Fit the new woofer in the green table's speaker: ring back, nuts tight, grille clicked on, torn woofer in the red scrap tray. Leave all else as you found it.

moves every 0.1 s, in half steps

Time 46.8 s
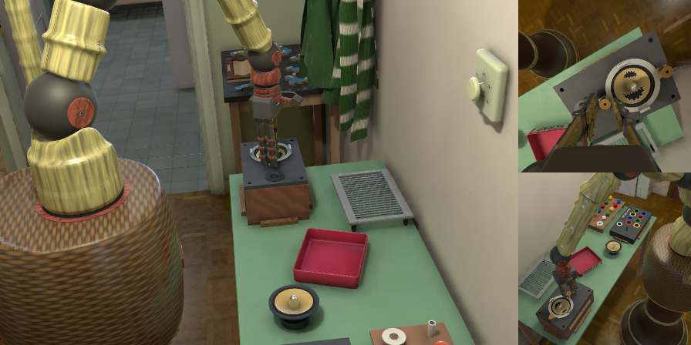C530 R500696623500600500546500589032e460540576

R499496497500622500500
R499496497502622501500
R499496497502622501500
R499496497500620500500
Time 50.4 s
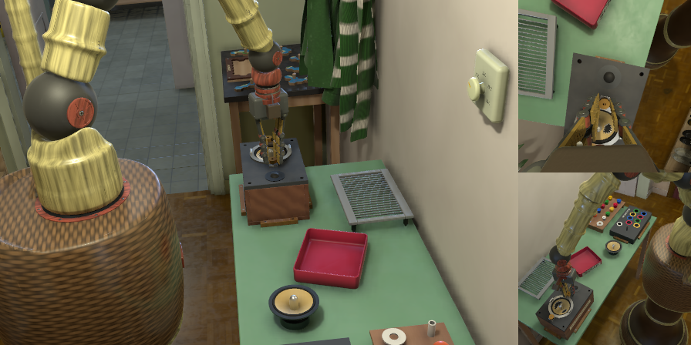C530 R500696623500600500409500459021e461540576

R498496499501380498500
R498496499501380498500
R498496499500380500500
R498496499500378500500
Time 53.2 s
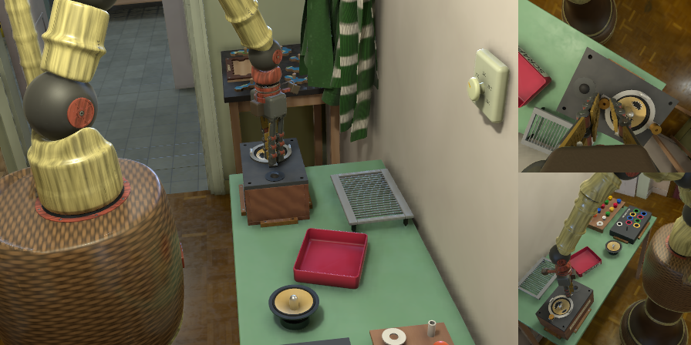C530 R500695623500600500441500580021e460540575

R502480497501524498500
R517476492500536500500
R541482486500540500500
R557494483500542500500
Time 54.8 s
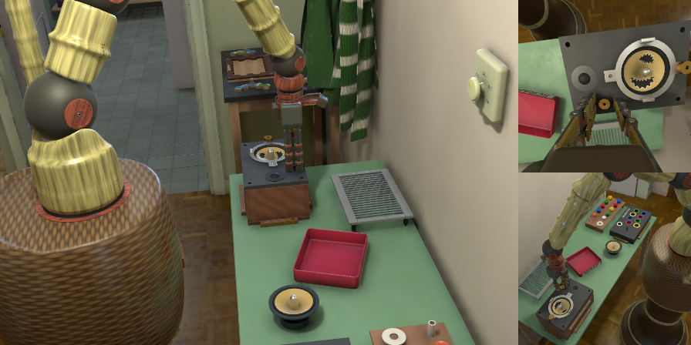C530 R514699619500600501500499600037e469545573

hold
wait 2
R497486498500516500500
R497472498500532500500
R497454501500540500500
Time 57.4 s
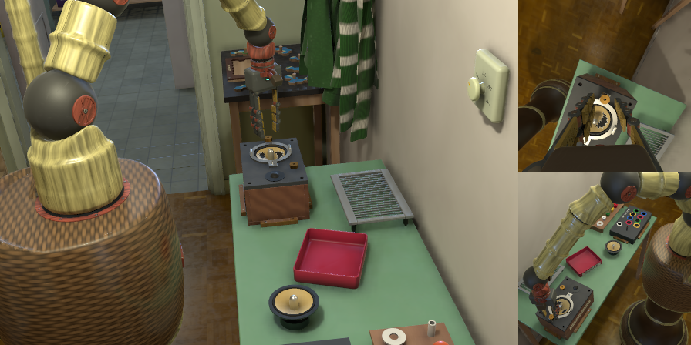C530 R497691656500600500588500547040e456550590

R501528498502532501500
R499520497500528500500
R497508498500552500500
R497500498501584498500
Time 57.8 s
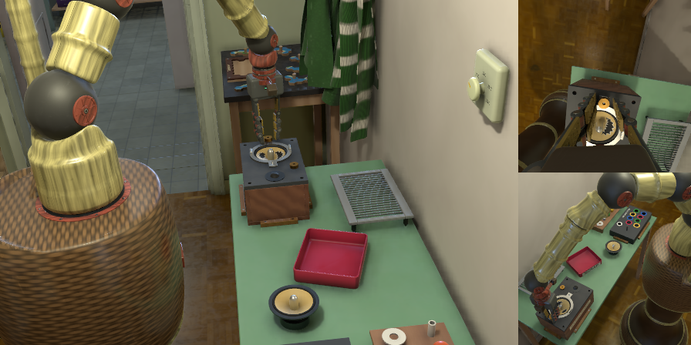C530 R497696657500600500598500522035e457553592

R498496496501606498500
R498496496500610500500
R499496497500610500500
R500496500500610500500
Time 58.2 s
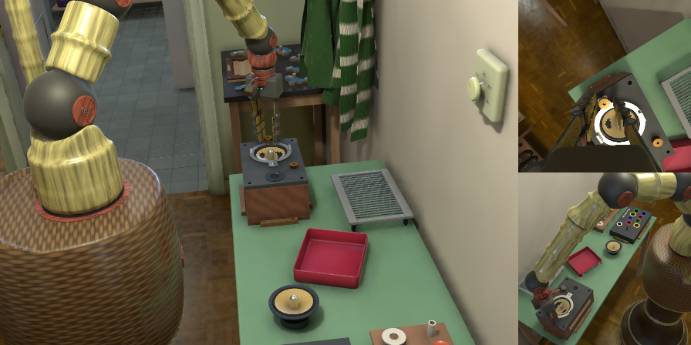C530 R497697656500600500587500450035e457553592

R498496499500610500500
R497496498500610500500
R498496496500610500500
R498496496500608500500
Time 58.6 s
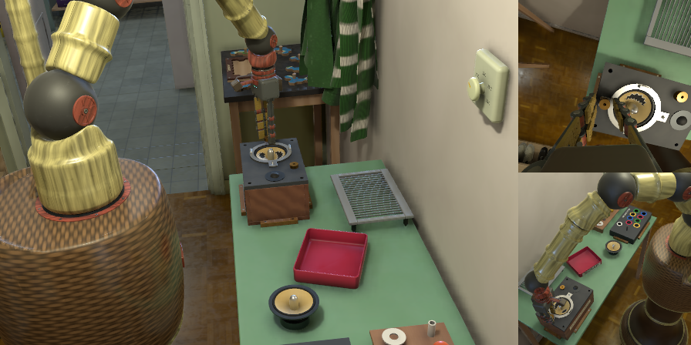C530 R497697657500600500529500404035e457554592

R499496497502608501500
R498496496500610500500
R499496497500610500500
R497496498500610500500
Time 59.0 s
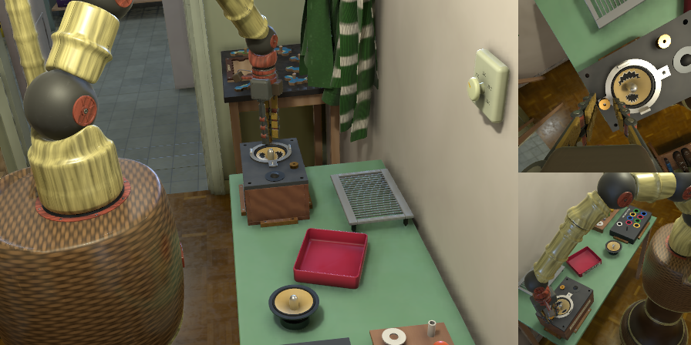C530 R497697656500600500456500410035e457554592

R497496498501610498500
R498494496501610498500
R499494497500610500500
R499496497500610500465
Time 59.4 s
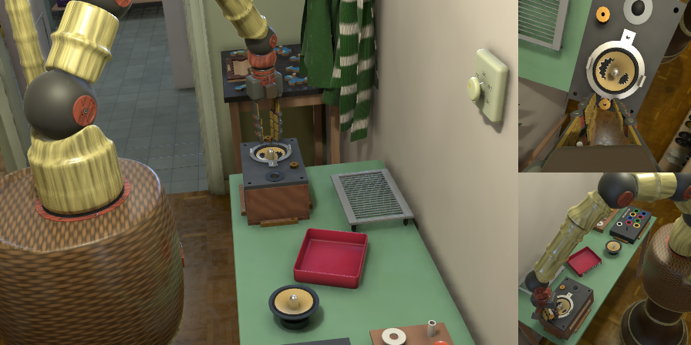C530 R497696656500600500406500466035e457553591

R498496499500610500500
R497496498500602500500
R498496499500568500500
Re507504512
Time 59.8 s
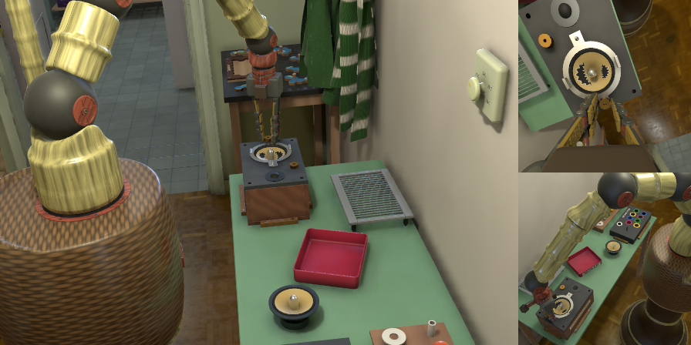C530 R497696657500600500405500530024e457554592

R499496497
hold
hold
hold
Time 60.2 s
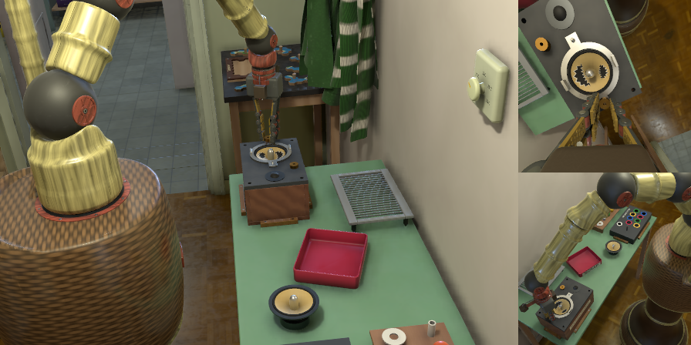C530 R497697657500600500405500532021e458553592

R499496497
hold
hold
R499496497501454498500
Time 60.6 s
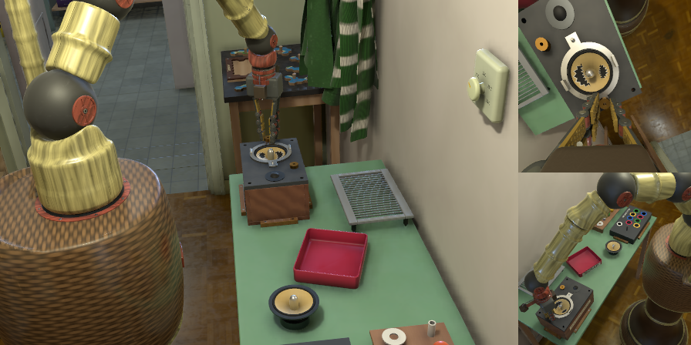C530 R497697657500600500405500532021e458553592

R499496497501408498500
R499496497501380498500
R499496497501378498500
R499496497500376500500
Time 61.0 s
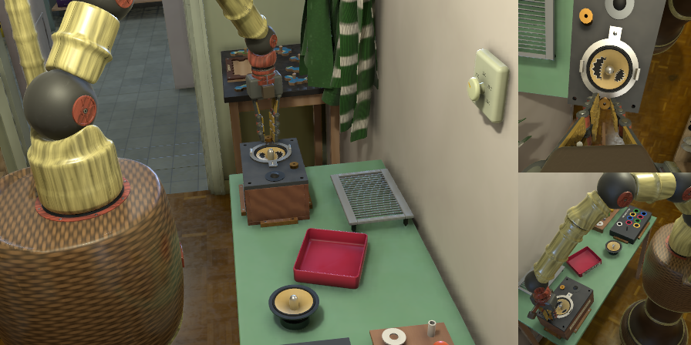C530 R497697657500600500407500464021e457553592

R499496497502376501500
R499496497502378501500
R499496497500378500500
R499496497500378500500
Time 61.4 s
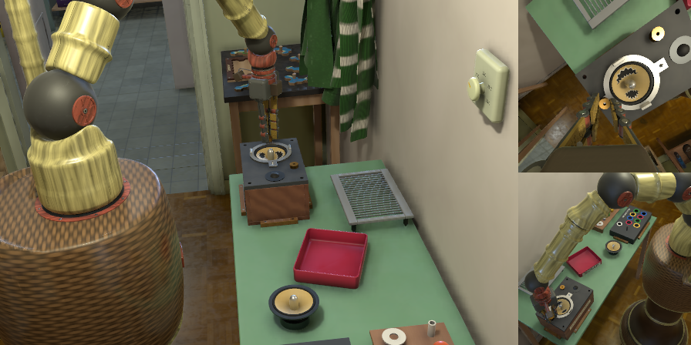C530 R497696657500600500464500407021e457553592

R499496497500378500500
R501496498500378500500
R501496498500378500500
R501496498500378500500
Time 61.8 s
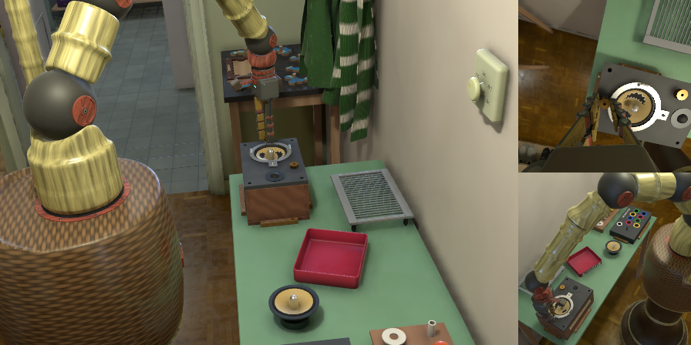C530 R497696656500600500545500411021e457553592

R501496498500378500500
R501496498500380500500
R501496498500380500500
R501496498500380500500
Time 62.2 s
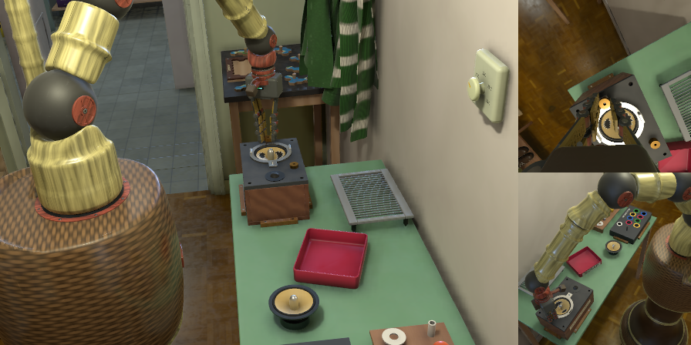C530 R497696656500600500596500473021e457553592

R501496498500378500500
R499496497500378500500
R499496497500378500500
R499496497500380500500
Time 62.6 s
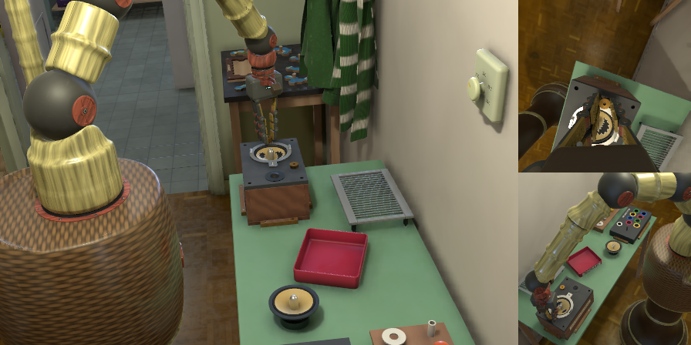C530 R497696656500600500584500554021e457553592

R499496497500380500500
R499496497500380500500
R499496497500378500500
R499496497500378500500
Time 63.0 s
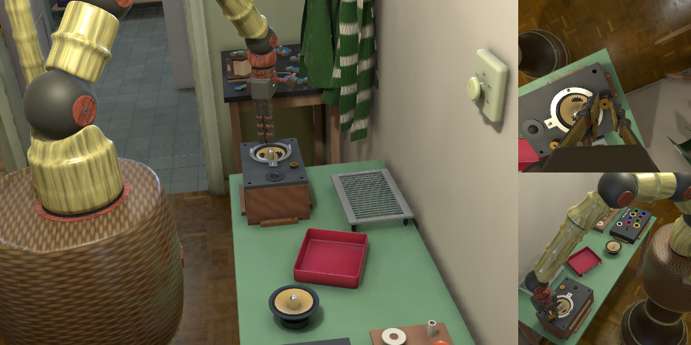C530 R497696656500600500518500598021e457553592

R499496497500378500510
R499496497500380500500
R499496497500388500500
R499496497500426500500
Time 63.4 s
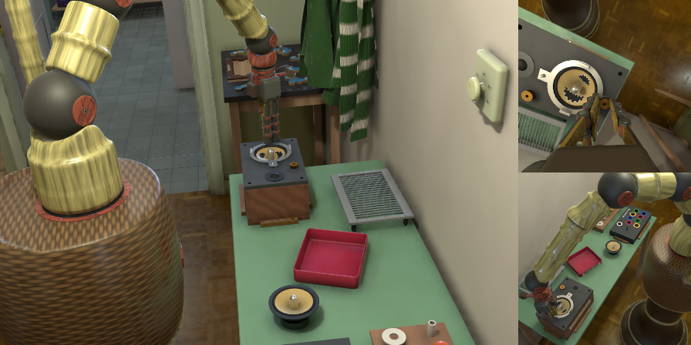C530 R497696657500600500440500580021e457553592

R499496497500468500500
hold
hold
hold
